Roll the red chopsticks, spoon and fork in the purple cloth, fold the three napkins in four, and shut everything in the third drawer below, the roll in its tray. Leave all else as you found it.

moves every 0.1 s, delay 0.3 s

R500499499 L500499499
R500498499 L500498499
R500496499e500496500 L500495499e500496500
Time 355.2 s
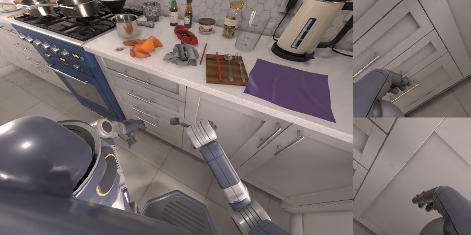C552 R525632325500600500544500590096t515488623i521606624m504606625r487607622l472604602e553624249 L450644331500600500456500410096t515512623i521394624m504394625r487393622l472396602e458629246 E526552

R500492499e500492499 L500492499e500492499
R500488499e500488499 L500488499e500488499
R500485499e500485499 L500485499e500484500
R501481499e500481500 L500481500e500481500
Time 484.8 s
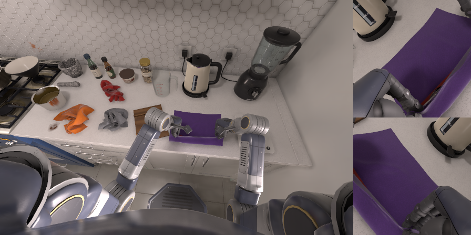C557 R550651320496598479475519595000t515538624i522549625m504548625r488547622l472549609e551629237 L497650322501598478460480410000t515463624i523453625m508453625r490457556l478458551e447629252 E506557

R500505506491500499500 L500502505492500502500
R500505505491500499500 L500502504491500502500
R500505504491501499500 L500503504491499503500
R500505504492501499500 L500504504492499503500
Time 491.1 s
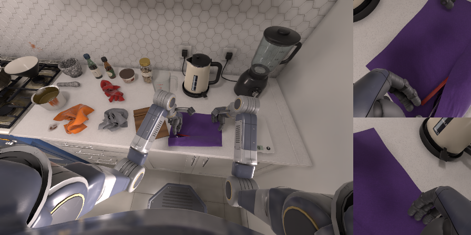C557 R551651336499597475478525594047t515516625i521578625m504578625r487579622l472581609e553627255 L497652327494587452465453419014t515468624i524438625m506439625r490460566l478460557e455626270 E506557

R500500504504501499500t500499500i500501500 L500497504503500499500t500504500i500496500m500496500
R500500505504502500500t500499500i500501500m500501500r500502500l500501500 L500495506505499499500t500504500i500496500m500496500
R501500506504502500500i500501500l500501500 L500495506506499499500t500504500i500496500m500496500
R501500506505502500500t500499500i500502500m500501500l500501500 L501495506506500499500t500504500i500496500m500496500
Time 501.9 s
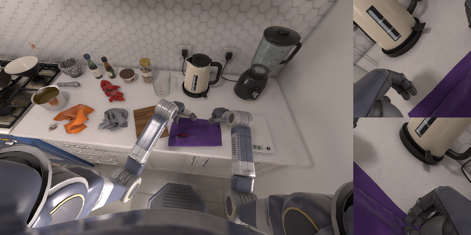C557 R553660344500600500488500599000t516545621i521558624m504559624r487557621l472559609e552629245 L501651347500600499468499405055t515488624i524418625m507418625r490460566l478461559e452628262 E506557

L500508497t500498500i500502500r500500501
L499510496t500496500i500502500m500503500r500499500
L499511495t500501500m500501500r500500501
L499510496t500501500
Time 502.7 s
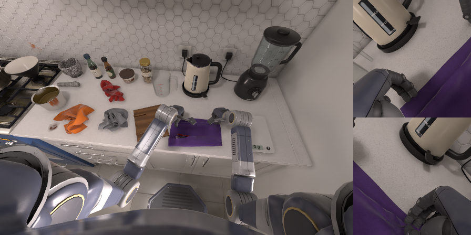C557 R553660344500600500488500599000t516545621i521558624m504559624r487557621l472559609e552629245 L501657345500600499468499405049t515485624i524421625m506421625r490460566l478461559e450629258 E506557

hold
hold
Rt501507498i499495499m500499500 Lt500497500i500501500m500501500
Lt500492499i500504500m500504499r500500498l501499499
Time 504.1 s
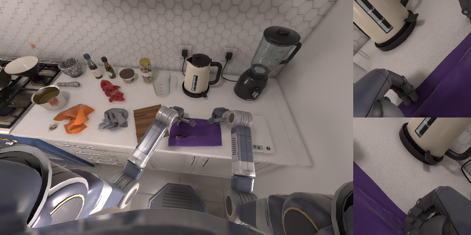C557 R553659344500600500488500599000t515545622i521558625m504558624r487555621l472557609e552629245 L501659345500600499468499405023t516468622i523431624m506430624r490460563l479461557e450629258 E506557

L500500501t499508503i501499501m500500502r500500504
L500500501t500498500i500501500m500502500r500500501
Lt500500501i500502501
L500500501t500497500i500501500
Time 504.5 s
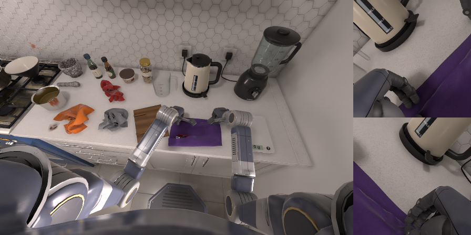C557 R553659344500600500488500599000t515545622i521558625m504558624r487555621l472557609e552629245 L501659346500600499468499405021t516469623i524433625m506433625r490460565l479461558e450628259 E506557

Lt500491498i499504499m500504499r500499498l500500498
L500500501t501484495i499508498m499507498r500500497
Lt501485495i499507498m499507498r500500497l501500497
L501499501500501500500i500505498m500505498r500500497
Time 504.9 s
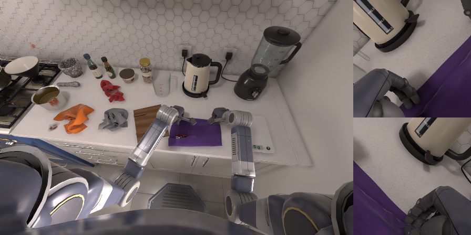C557 R553659344500600500488500599000t515545622i521558625m504558624r487555621l472557609e552629245 L501659347500600499468499405019t515469624i524435626m506435625r490460566l479461559e451628260 E506557

L501499501i500503499m500503499r500500497l501499498
L500499501t500498500r500500497l500500498
L500499501t499509505i501498502m500499503r500500505l499501504
L500499501t499508505i501499502
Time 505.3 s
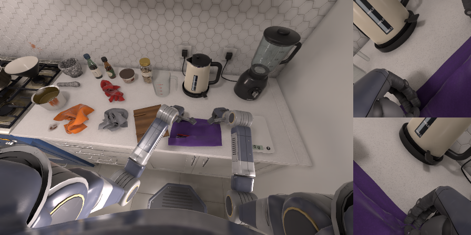C557 R553659344500600500488500599000t515545622i521558625m504558624r487555621l472557609e552629245 L502659347500600499468499405000t516454619i523443623m506442623r490460562l479461556e451628260 E506557

L500500501t499505503m501501502l500500504
Lt500498501i500503501m500504501
Lt500496500i500504500m500505500
Lt500496500i500505500m500505500
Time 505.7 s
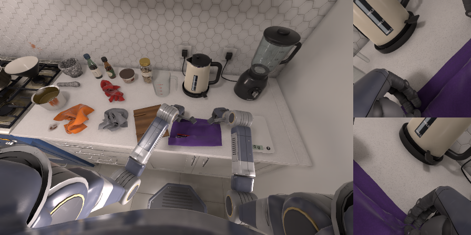C557 R553659344500600500488500599000t515545622i521558625m504558624r487555621l472557609e552629245 L502659348500600499468499405003t515460623i524441625m506442625r490460565l478461558e451628261 E506557

L500500499t500495500i500506500m500505500
Li500505500m500505500
Lt500495500i500506499m500506500
Lt500495498i499504498m500503498r500500499
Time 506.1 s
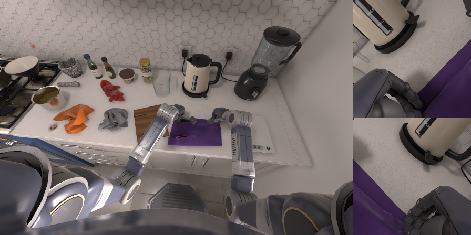C557 R553659344500600500488500599000t515545622i521558625m504558624r487555621l472557609e552629245 L502659348500600499468499405000t515458624i524445625m506447626r490460566l479461560e451628261 E506557

Lt501486495i497509497m499508496r500500497l500500498
Lt502479493i496511496m499510495l501500497
Lt502478492i497510496m499511495r500500497
Lr500500497l501499497
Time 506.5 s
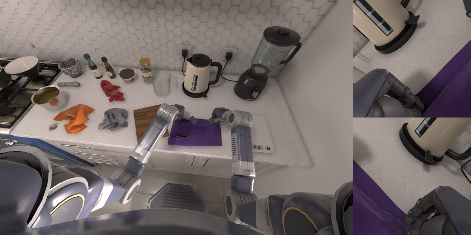C557 R553659344500600500488500599000t515545622i521558625m504558624r487555621l472557609e552629245 L502659348500600499467499405000t515458626i524451625m507451626r490460566l479461560e451628262 E506557

Lt501477491r500500497
Lr500500497l500500498
R500500499 L500500499r500500497l500500498
R500499499 L500499499l500500498
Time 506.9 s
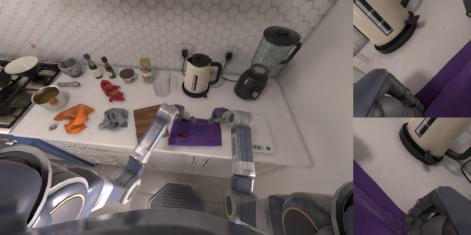C557 R553659344500600500488500599000t515545622i521558625m504558624r487555621l472557609e552629245 L502659348500600499468499405000t516457626i525452625m508452626r490460562l479461556e451628262 E506557

R500497498 L500496498r500499497l500499498
R500494498 L500494498l500499498
R499491497 L499492497r499499498
R499490496 L499491496r499499499l500499499
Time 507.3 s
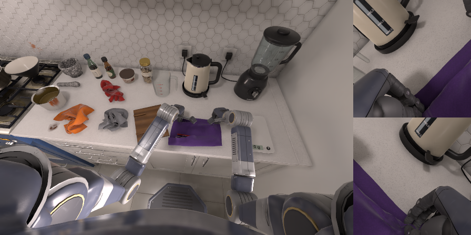C557 R553659344500600500488500599000t515545622i521558625m504558624r487555621l472557609e552629245 L502659348500600499468499405000t516456625i525452625m508452626r491460559l479460553e451628261 E506557

R499490496 L499491496r499499499
R500490496 L500490496r500498499
R500490497 L500491497
R500491497 L500492497t499500499i499498500m498498499r500500503l501501503
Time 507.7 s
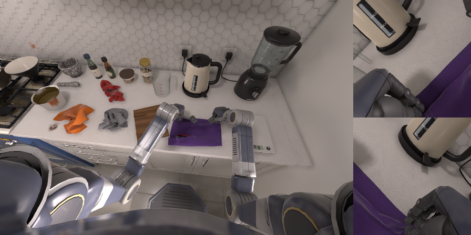C557 R552656343500600500488500599000t515545622i521558625m504558624r487555621l472557609e552629245 L502656347500600499468499405000t516456625i525452625m508452626r490459557l478459551e451628261 E506557

R499493498 L499493497r500502506l501502505
R499495498 L499495498t499500498i499498500m499497499r500502507l501502506
L499497499m500499500r500501505l500501504
Lt501497498r500500503l500500503
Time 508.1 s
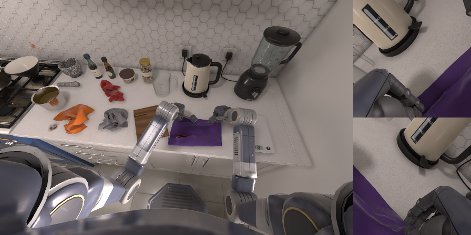C557 R552652342500600500488500599000t515545622i521558625m504558624r487555621l472557609e552629245 L502653346500600499468499405000t516457626i525451625m507452626r490458557l478459552e451628262 E506557

R500499499 L500499499t501495498i500499500m500501500l500500501
Lt501494498m500502499r500500499l500500499
Lr500500498l500500498
Lr500500497l500500498
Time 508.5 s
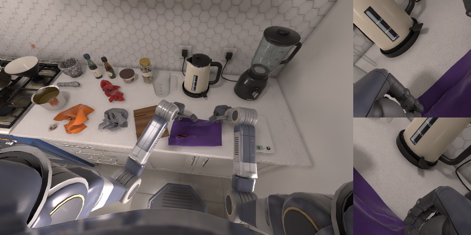C557 R552651342500600500488500599000t515545622i521558625m504558624r487555621l472557609e552629245 L502651346500600499467499405000t514459624i523452625m506449625r490459564l479461558e452628262 E506557

Lt501495498i501498500r500500499
R500499498 L500499500t501499499i501495501m500498500r500500501l501500501
R500498497501499500500 L501499500499501500500t501506500i503489501m500492501r500500502
R500497496 L503498501t501508500i502488501m500491500r500501503l500500502
R500496496501498500500 L503497501499501501500t500508500i501488500m500492500r500500502l500500502
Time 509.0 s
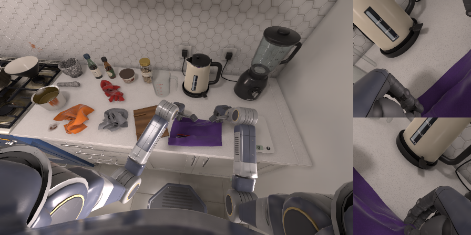C557 R552651342500600500488500599000t515545622i521558625m504558624r487555621l472557609e552629245 L502651346500600499467499405000t514459624i523452625m506450625r490459562l478461556e452628262 E506557

R499496496501498500500 L504498501498502501500t500506500i499493500m500494500r500500502
R499496496501498500500 L504498501498502501500t500506500i499494499m500494500
R500496495501498500500 L504497502498502501500
R500496495501498501500 L504497502498502501500t500504501i499495500m500495500
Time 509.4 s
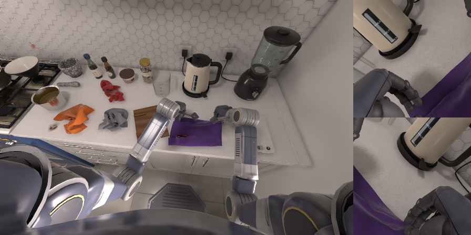C557 R553650341500600501486499599000t515545622i521558625m504558624r487555621l472557609e552629244 L503650347499600497466497406012t515467624i525439626m506440625r490460565l479461559e452627264 E506557

R500495495501498501500 L503497502499502500500
R500495496501498500500 L503498501499502500500t500504500i500496500m500495500
R500496496501498500500 L503498501498502501500i500497500
R499496495501498500500 L504497502498502501500t500505500i500495500m500495500
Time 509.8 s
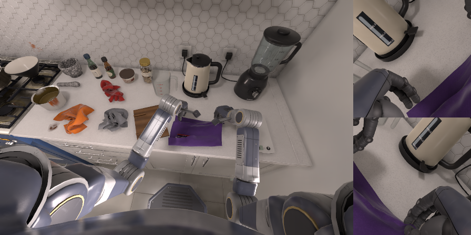C557 R552648339499600503483497599000t515545622i521558625m504558624r487555621l472557609e552629243 L505649348497600494463494407024t515473624i524434625m506434625r490460566l479461559e454626268 E506557

R499496495501498500500 L504497502498502501500
R500496495501498500500 L504497501t500506500i500495500m500495500
R500496495501498500500 L504497501499502500500
R500495496501498500500 L504497501498502501500t500505500i500495500m500495500
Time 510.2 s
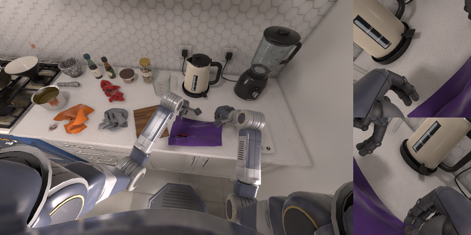C557 R552647338499600504480496598000t515545622i521558625m504558624r487555621l472557609e551629242 L507649349496600492460491409033t515477624i524429625m506429625r490460566l479461559e455625271 E506557

R499495496501498500500 L503497502498502501500i500497500
R499496496501498501500 L504498502499502500500t500505500i500495500m500495500
R500496495501498501500 L504498502499502500500
R500495495501498500500 L504498501498502501500t501505500i500495500m500495500
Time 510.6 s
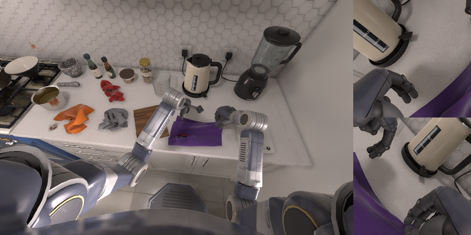C557 R553645336499600506477494597000t515545622i521558625m504558624r487555621l472557609e551629241 L508648350494599489458488410044t515483624i524423625m506423625r490460566l479461559e457624274 E506557

R499495495501498500500 L503497501498502501500
R499496496501498500500 L503497501499502501500t500504500i500497500m500497500
R500497496 L503498501499502501500
R500497496501499500500 L503498501499502500500
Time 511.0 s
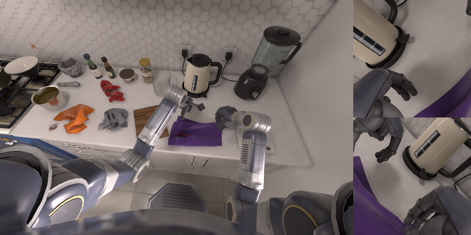C557 R552643335498600507474493596000t515545622i521558625m504558624r487555621l472557609e551629239 L510647350493599487455485412055t515488624i524418625m506418625r490460566l479461559e458623277 E506557

R500497497501499500500 L502498501499501500500
hold
R499499499 L500499499
R499499499
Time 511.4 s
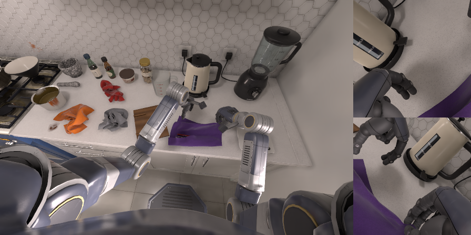C557 R552642333498600508472491596000t515545622i521558625m504558624r487555621l472557609e551629238 L512646351492599485453483413060t515491624i524416625m507416625r490460566l479461559e459621279 E506557

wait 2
L499500498t500498500i500501500m500501500
L500501496499499500500t500497500i500503500m500503500
L501503493498499501500t500494500i500502500m500502500
L501504490497499501500t500497500i500503500m500503500
L501505489497498501500t500497500
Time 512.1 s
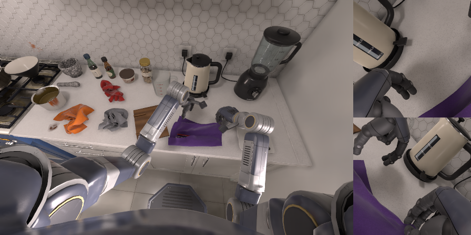C557 R552642333498600508472491596000t515545622i521558625m504558624r487555621l472557609e551629238 L512646351492599485453483413059t515490624i524416625m507416625r490460566l479461559e460621280 E506557

L501505489497498502500t501492499i500505499m500505499r500500498l500500498
L501506489497498502500t500498500i500501500m500501500r499500500l501500500
L501507490497498501500t500493500i500504500m500504500r500500499l500500499
L501507492t499503501i500500501m500500501r500500501l500500501
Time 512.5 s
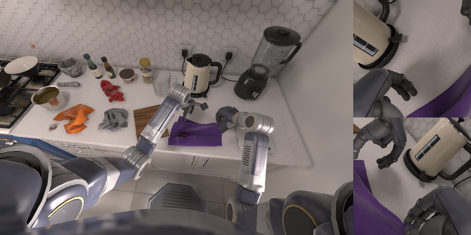C557 R552642333498600508472491596000t515545622i521558625m504558624r487555621l472557609e551629238 L512648348491598481455479413052t515486624i524420625m506419625r490460566l479461559e460621279 E506557

L500508494t500502500r500500501l500500501
L499508496500500500500i500499500m500499500
L499509497
L499508497m500501500
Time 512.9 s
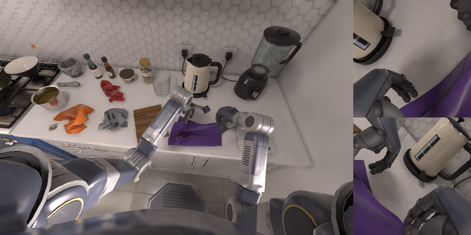C557 R552642333498600508472491596000t515545622i521558625m504558624r487555621l472557609e551629238 L513651344489597477458474413042t515480624i524423625m506423625r490460565l479461558e460622277 E506557

L500508497
L500506498
L499503498
L499501499
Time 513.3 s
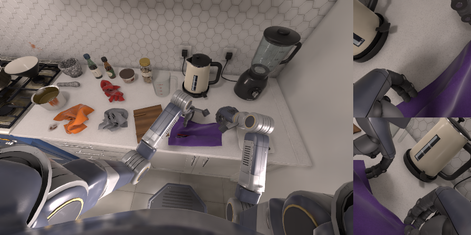C557 R552642333498600508472491596000t515545622i521558625m504558624r487555621l472557609e551629238 L513655343489597477458474413046t515483624i524422625m506422625r490460566l479461560e459623275 E506557

hold
hold
hold
Lt500498500i500501500m500501500
